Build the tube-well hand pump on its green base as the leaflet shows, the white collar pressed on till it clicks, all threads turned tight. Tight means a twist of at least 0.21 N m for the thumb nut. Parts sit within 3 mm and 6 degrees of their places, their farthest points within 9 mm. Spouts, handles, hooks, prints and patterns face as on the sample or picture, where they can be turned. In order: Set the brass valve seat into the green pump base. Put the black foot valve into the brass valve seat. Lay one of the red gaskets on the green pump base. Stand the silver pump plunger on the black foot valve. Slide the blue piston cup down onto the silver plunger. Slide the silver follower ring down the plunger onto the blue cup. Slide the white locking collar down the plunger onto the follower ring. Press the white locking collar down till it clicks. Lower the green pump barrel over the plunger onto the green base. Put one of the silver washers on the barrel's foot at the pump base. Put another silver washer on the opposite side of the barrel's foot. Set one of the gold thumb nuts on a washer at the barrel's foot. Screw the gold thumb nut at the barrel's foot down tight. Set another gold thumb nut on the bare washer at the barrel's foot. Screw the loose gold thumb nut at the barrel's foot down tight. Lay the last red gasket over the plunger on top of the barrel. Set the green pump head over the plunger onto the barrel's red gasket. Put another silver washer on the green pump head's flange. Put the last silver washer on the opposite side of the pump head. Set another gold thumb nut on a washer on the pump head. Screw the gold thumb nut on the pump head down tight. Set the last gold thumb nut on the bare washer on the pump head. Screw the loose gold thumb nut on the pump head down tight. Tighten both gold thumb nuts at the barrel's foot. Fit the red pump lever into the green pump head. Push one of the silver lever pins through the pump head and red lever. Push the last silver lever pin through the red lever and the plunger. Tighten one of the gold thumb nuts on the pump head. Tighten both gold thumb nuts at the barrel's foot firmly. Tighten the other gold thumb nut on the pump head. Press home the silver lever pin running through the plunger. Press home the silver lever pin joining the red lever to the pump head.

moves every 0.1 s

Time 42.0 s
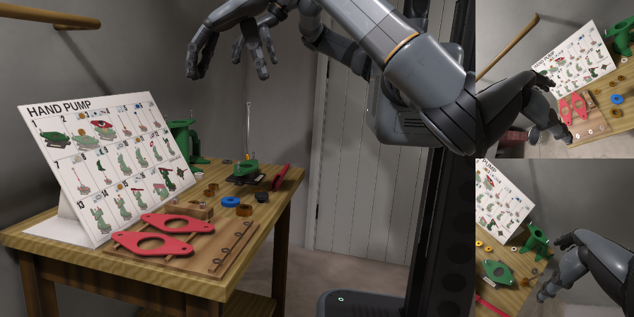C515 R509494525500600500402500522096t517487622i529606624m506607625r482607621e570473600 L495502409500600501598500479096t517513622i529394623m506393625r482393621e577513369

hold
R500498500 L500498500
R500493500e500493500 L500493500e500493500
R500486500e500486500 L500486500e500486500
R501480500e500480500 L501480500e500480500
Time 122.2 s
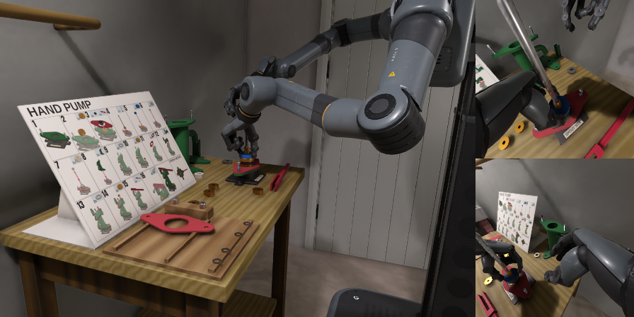C515 R499536540501578437400500499034t517522624i526572625m506572625r487540566e598468611 L504560499527593524581492442024t517482623i526427625m506456568r487459560e566521402

Li500499500
Lt500502500i500498500
Lt500502500i500497500
Lt500503500i500497500
Lt500506500i501493500m500500503r500501502
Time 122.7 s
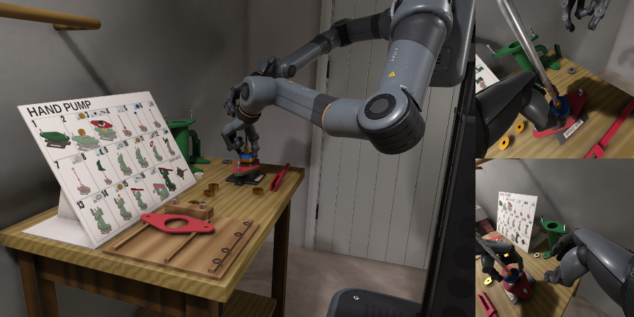C515 R499536540501578437400500499034t517522624i526572625m506572625r487540566e598468611 L504560499527593524581492442030t517486623i526423625m506456568r487459560e566521402

Lt500505500m500500505r500501504
Lm500500505r500501505
Lm500500504r500500504
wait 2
Lr500500501
hold
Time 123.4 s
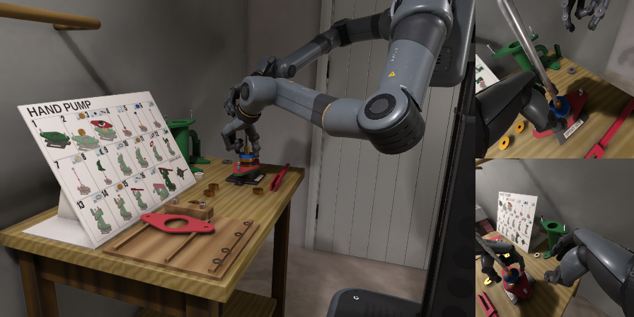C515 R499536540501578437400500499034t517522624i526572625m506572625r487540566e598468611 L504560499527593524581492442037t516490623i527418625m506456574r487460566e566521402

L499498499
L497494497
L493490493
L489486489
L489487489
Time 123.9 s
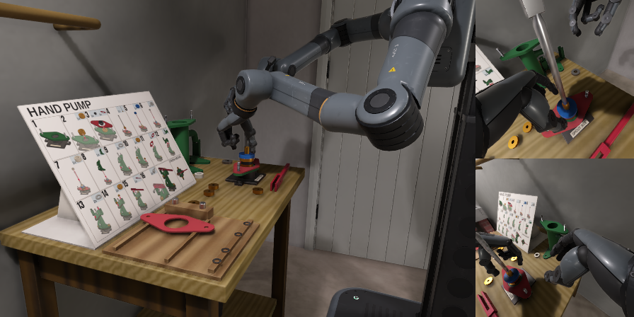C515 R499536540501578437400500499034t517522624i526572625m506572625r487540566e598468611 L501556496527593524581492442037t516490623i527418625m506456575r487460567e564519400

L494493494
hold
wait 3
Rt500499500i500502500m500499500
Rt500492501i501510502m500492496
Rt500479501i502522502m500476478
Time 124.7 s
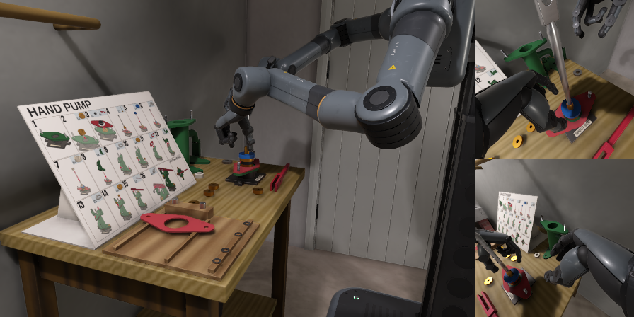C515 R499536540501578437400500499035t517521624i526573625m506572625r487540566e598468611 L500555495527593524581492442037t516490623i527418625m506456575r487460567e563518399

Rt500471499i503525500m500475463
Rt500473497i502523497m500483461
Rm500494475
Rm500498486
hold
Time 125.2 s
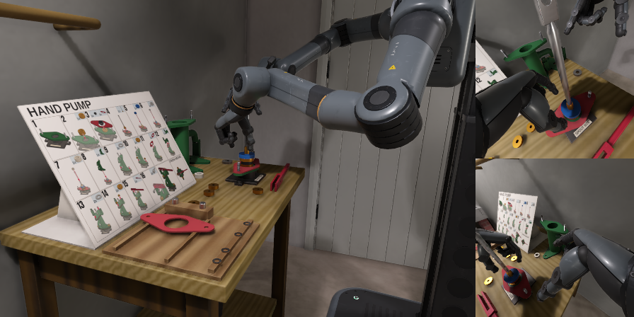C515 R499536540501578437400500499069t517488622i529603624m506544579r487540566e598468611 L500555495527593524581492442037t516490623i527418625m506456575r487460567e563518399

hold
R496512501504503499500t500505502i500495501 L488496488504501499500
R492524503509506498500t500510502i499489501m500500499 L475489476508502497500
R488533504512509497500t500512501i499490500 L468478470510502495500
R485536504513510498500t500511501i499492499 L468467472512502494500
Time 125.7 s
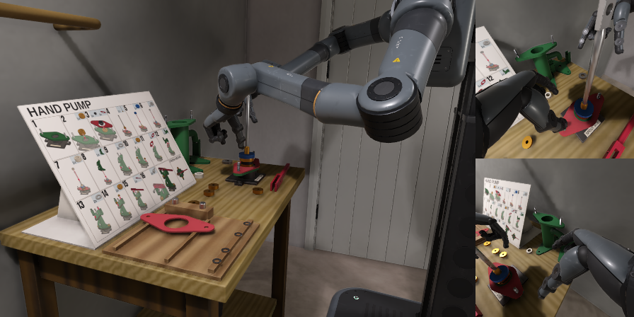C515 R497542542499583444400502505060t517493623i528595626m506544575r487540566e597476609 L493551489530590531580494440037t516490623i527418625m506456575r487460567e562514396

R485538504514510498500t500508500i500493493 L472459476513503494500e488490498
R487539504514511497500t500504499i499489487 L476455480512503494500
R489540503514511497500t500502497i500489485 L478458482511503495500
R491540502514510498500t500505492i500497493e485524478 L481467484509502496500
R494538500513509498500t500511484i500497495 L489481490506501497500
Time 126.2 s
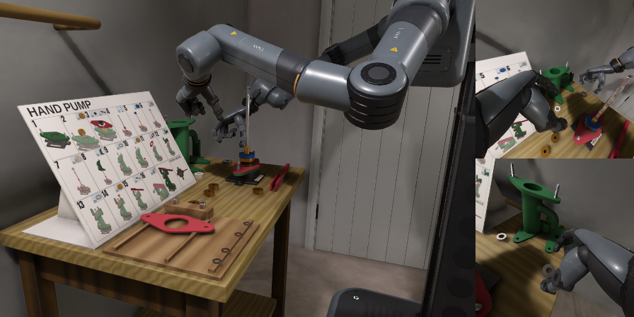C515 R490564544496594467403504525041t517504623i527579612m506544575r487540566e589492599 L480530478540579547577499436037t516490623i527418625m506456575r487460567e555509396

R497531500511508498500t500510486 L496494496
R499518500t500504499i500496497 L500499500
Rt500496503i500500499
Rt500499499i500499500
Rt501505495i500496499m500500498r500500499
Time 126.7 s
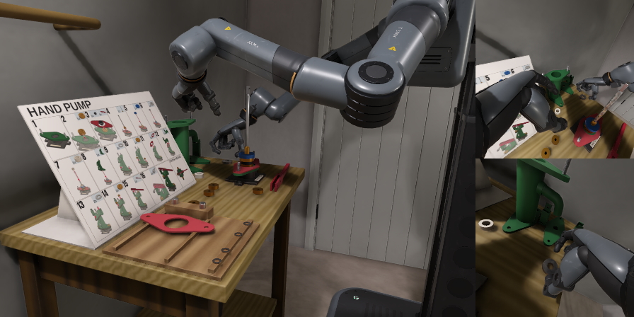C515 R489574545495598479406503533031t517512614i527576608m506544575r487540566e586497594 L478527476542576550577500436037t516490623i527418625m506456575r487460567e554509397

Rt500500497i500500501m500500501r500500501
Rt500499500m500500501
Rt499500498i500503501m500500501r500500501
hold
R500501500
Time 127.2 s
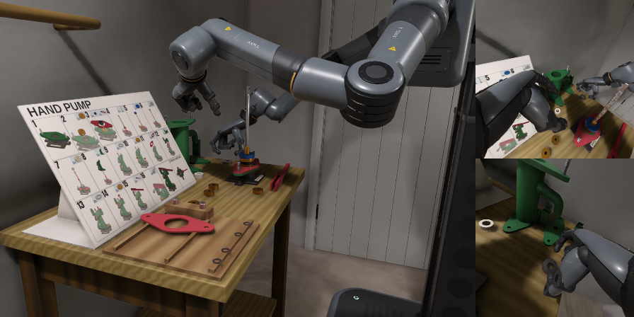C515 R489574545495598479406503533029t517515608i527577609m506544575r487540567e586497594 L478527476542576550577500436037t516490623i527418625m506456575r487460567e554509397

R500508500501500500500
R501516499
R501518499
R500515500
R500508501
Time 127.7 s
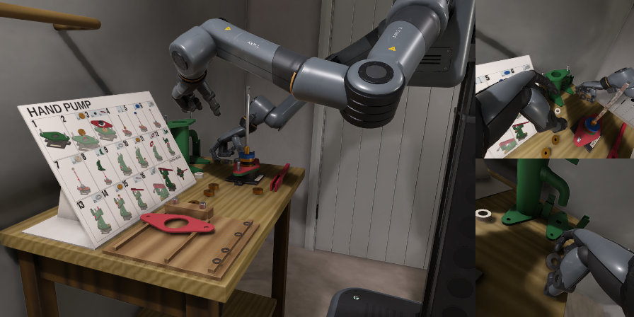C515 R489581545495598480406502533028t517516608i527577609m506544575r487540567e587501591 L478527476542576550577500436037t516490623i527418625m506456575r487460567e554509397

hold
R501502500
hold
Rt501503500i500497500
Rt500505500i499495500
hold
Rt500504500i500495500
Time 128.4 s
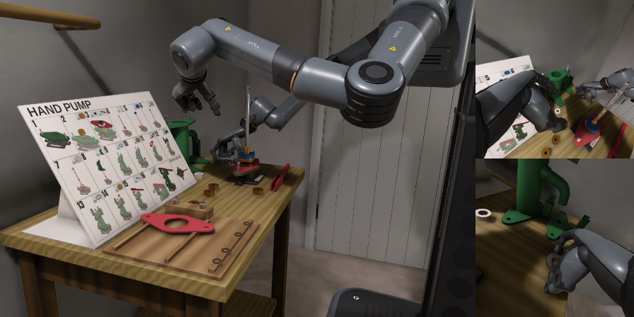C515 R489582545495598480406502533024t517518608i526574609m506544575r487540567e587501591 L478527476542576550577500436037t516490623i527418625m506456575r487460567e554509397

Ri500495500
Rt500502500
Rt500502500i500496500
Rt500499500i500499500
Rt500501500i500498500m500500499r500500499
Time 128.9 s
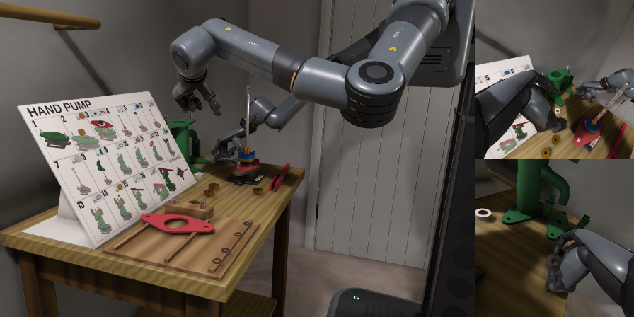C515 R489582545495598480406502533019t517521607i526569609m506544575r487540567e587501591 L478527476542576550577500436037t516490623i527418625m506456575r487460567e554509397

Rt501504499i500496498m500500497r500500497
Rt501505499
Rt500506499i499494498m500500497r500500497
Rm500500497r500500497
Rm500500497r500500497
Rm500500497r500500497
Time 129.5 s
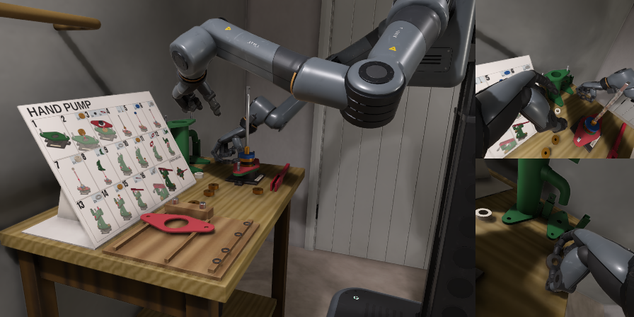C515 R489582545495598480406502533017t517523607i526568608m506544570r487540562e587501591 L478527476542576550577500436037t516490623i527418625m506456575r487460567e554509397

R500499500m500500497r500500497
R500490499e497492503
R500478496501499500500t501503499m500500497r500501497
R501464489503496499500i499495499m500500497
R503454484504494498500t501501499i500497499r500501499
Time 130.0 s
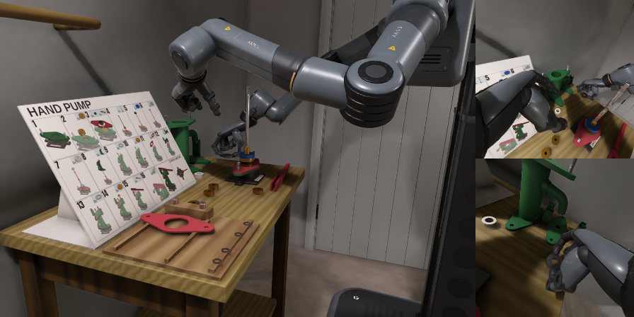C515 R489573543496598482405502531016t517523608i526568609m506544566r487541558e585496593 L478527476542576550577500436037t516490623i527418625m506456575r487460567e554509397

R504449480504493498500m500501500r500501500e489469507
R505450479504493497500t501502499i500496498r500501501e488468504
R505450478504493497500i500495498r500501500e488470501
R505450479504494498500t501503499i500494498m500500499e488473498
R506450478505495498500t501504499r500501499e488473496
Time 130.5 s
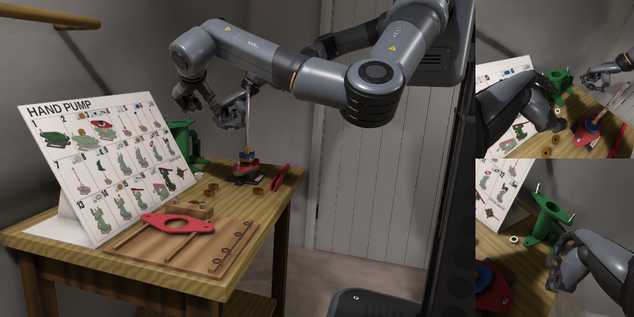C515 R491547532502599489402504520017t517523608i526568609m506545566r487542558e580481595 L478527476542576550577500436037t516490623i527418625m506456575r487460567e554509397

R507451477505495497500i499493498m500500498e488472494
R507452475504495498500r500500499e488473492
R508453474504495498500e488472490
R509454473504496498500t501505498
R510455472504496498500
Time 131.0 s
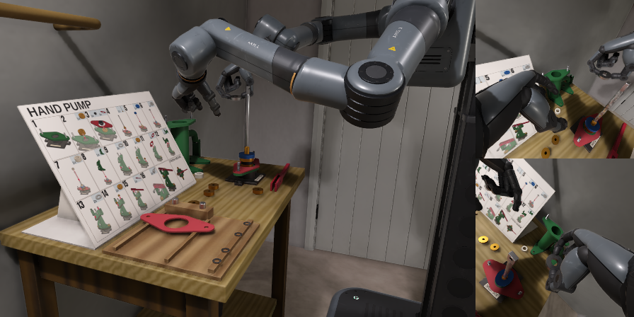C515 R496521519506600497401506512017t517523608i526568609m506545564r486543557e573466590 L478527476542576550577500436037t516490623i527418625m506456575r487460567e554509397

R513459468504497498500
R515467466503498498500
R517487467503500498500
R516506473503500498500
R510509485
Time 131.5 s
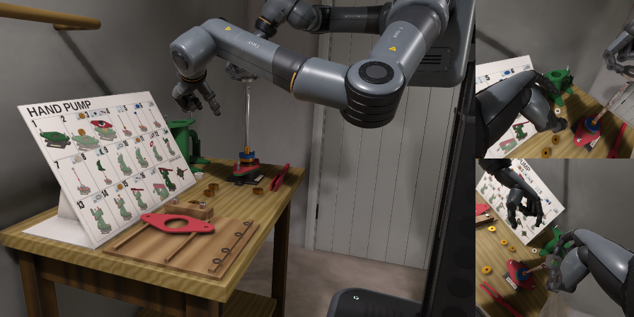C515 R504510502510599504401509510017t517523608i526568609m506545564r486543557e567460580 L478527476542576550577500436037t516490623i527418625m506456575r487460567e554509397

R503504495t502503499i500495498
Rt502501499i500497499
Rt501501499m500500502r500500501
Rr500499502
Rm500499503
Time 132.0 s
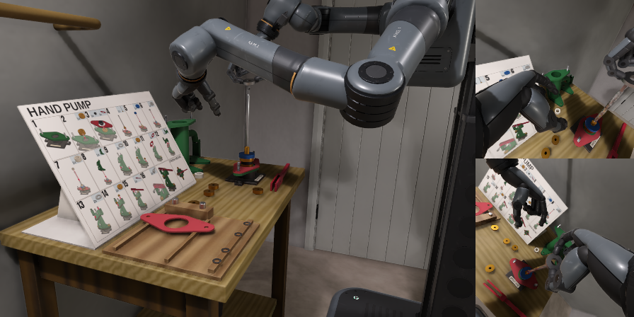C515 R504511501510599504401509510017t518523608i526568609m506545565r486543557e566460579 L478527476542576550577500436037t516490623i527418625m506456575r487460567e554509397

Rr500499502
hold
hold
R500502501e500496499
R499504501500501499500e500497500
R499505501e499503498
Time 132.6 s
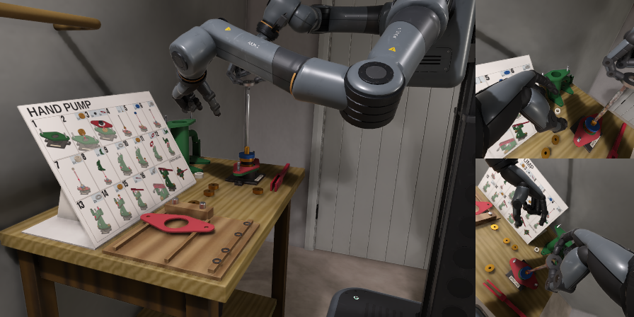C515 R504511501510599504401510510017t518523608i526568609m506544567r487541560e566459579 L478527476542576550577500436037t516490623i527418625m506456575r487460567e554509397

R499504500e500503499
hold
R501501502
R501498503
R501500504499500500500
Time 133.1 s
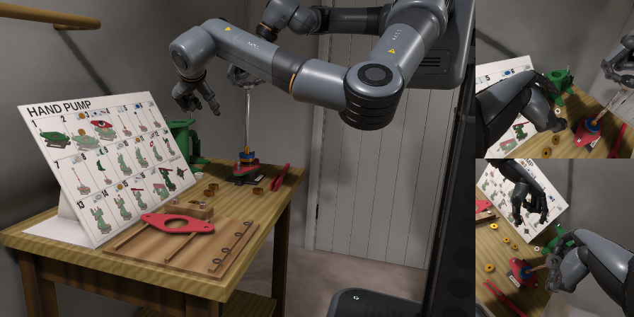C515 R504513501511599504401510511017t518523608i526568609m506544567r487541560e566460579 L478527476542576550577500436037t516490623i527418625m506456575r487460567e554510397

R501501503496500501500
R501502503490500504500
R501503502485500505500
R501503503484500505500
R501504502487500505500
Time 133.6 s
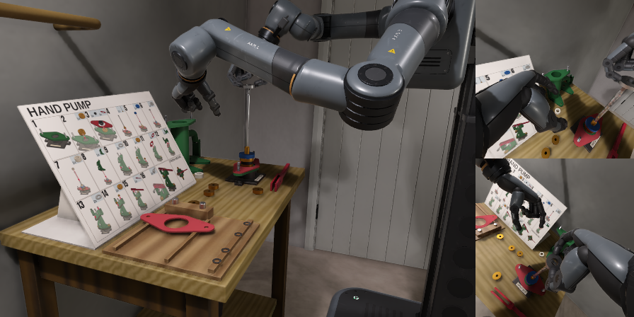C515 R504514502504599485401506509017t518523608i526568609m506544567r487541560e572467588 L478527476542576550577500436037t516490623i527418625m506456575r487460567e554510397

R500505499
R500505497
R499504497
hold
hold
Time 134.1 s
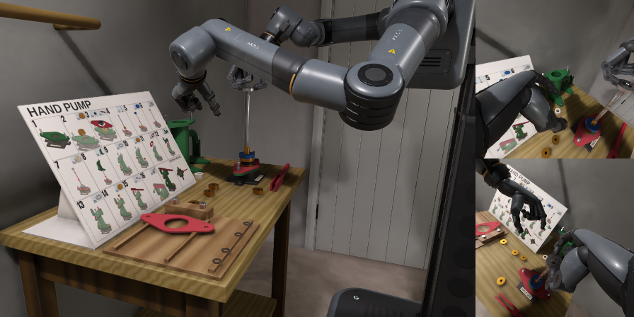C515 R504516501502598480400504509017t517523608i526568609m506544567r487541560e573470589 L478527476542576550577500436037t516490623i527418625m506456575r487460567e554510397

R501500501
hold
R500502500
R500508500
R500514500499500500500
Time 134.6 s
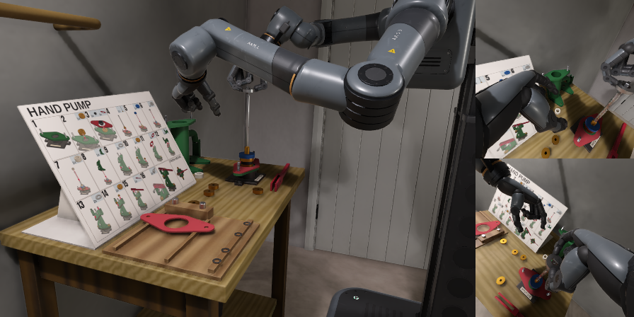C515 R504517501502598480400504509017t517523608i526568609m506544567r487541560e573471590 L478527476542576550577500436037t516490623i527418625m506456575r487460567e554510397

R500519500496500500500
R501522501494500500500
R501526502492500501500
R500531501492500501500
R500539501495500501500e508525501
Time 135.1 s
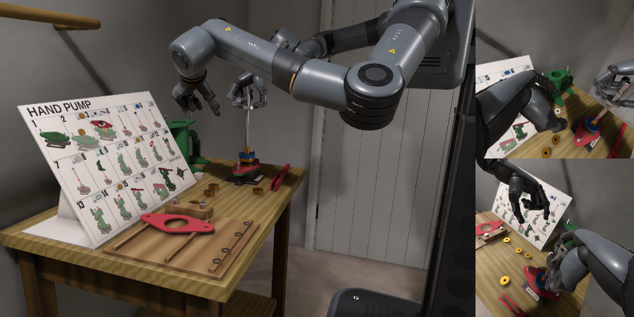C515 R504529502501596471400504508017t517523608i526568609m506544567r487541560e577481592 L478527476542576550577500436037t516490623i527418625m506456575r487460567e554510397

R500544500m500500501e505522497
R500548500499501500500e506526495
R500545500e505525493
R501535500i500496498e504519494
R501523500t500502499i500495498m500500499r500500499e503512496
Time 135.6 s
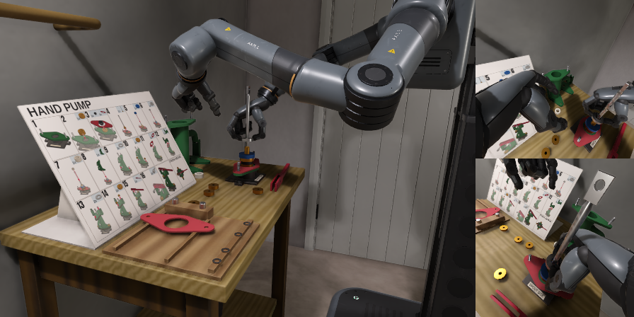C515 R504554502501595468400504509017t517523608i526568609m506544568r487541560e580493589 L478527476542576550577500436037t516490623i527418625m506456575r487460567e554510397

R500511500t500501499i500496498
Rr500501500
Rr500500501
Ri500497499m500500501
R501500501
R500502501
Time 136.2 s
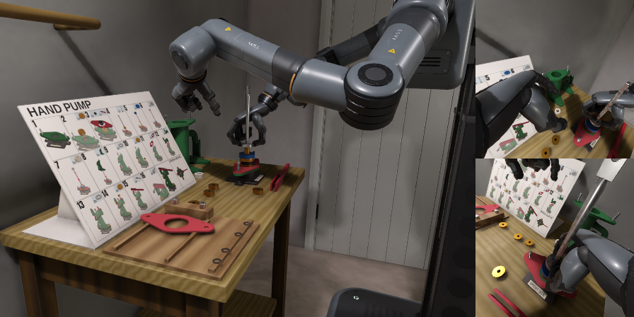C515 R504557502501595468400504509017t517523608i526568609m506544567r487542560e580495589 L478527476542576550577500436037t516490623i527418625m506456575r487460567e554510397

R500504500
R500505499501499500500
R500505500
R500505500
R500505500501500500500
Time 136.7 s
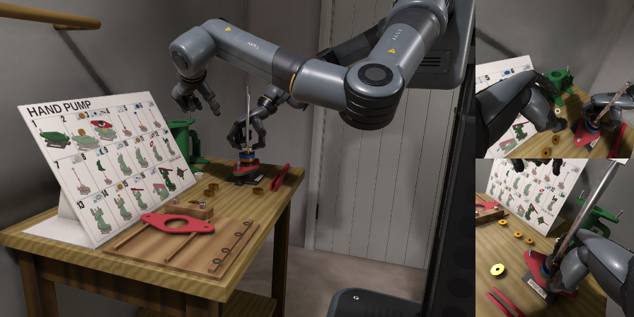C515 R504560502501595469400504508017t517523608i526568609m506544568r487541560e580496588 L478527476542576550577500436037t516490623i527418625m506456575r487460567e554510397

R500505500
R500504501
R500503500
hold
hold
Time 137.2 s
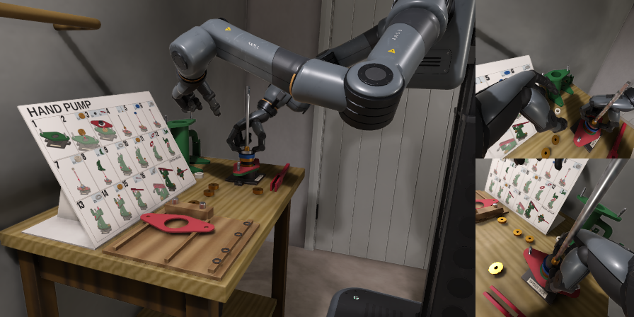C515 R504562502501595469400504508017t517523608i526568609m506544568r487541560e580497587 L478527476542576550577500436037t516490623i527418625m506456575r487460567e554510397

hold
Rt500501500i500498500
Rt500499500i500501500
hold
Rt500498500i500502500
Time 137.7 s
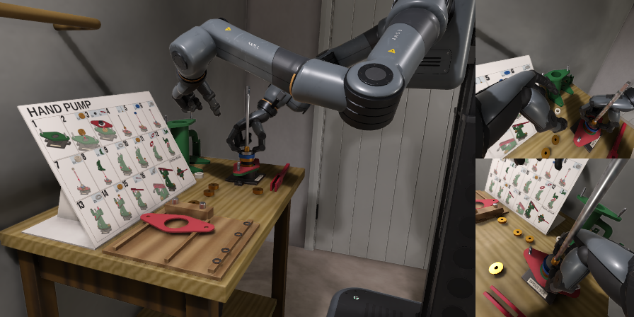C515 R504562502501595469400504508018t517522608i526570609m506544568r487541560e580497587 L478527476542576550577500436037t516490623i527418625m506456575r487460567e554510397

Rt500497500i500502500
Rt500496500i500503500
Rt500494500i500507500m500500503r500499503
Rm500500505r500499505
Rm500500505r500499505
